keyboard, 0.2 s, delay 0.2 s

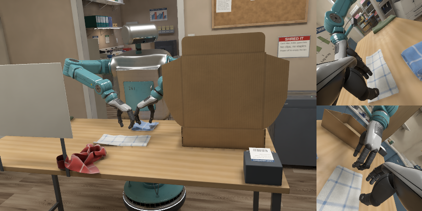R -187 437 1249, 3 100 -3, 85 -4 -52, 40, tips 15 19 124, 21 74 125, 4 74 126. L -97 436 1293, -5 100 -1, 99 6 12, 40, tips 15 -19 124, 21 -74 125, 4 -74 125. Base. Camera 536, -2 27 96, 100 7 0

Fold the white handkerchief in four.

R> d29 f9 s13 q7 j1 L> d1 f9 w7 e7 l1
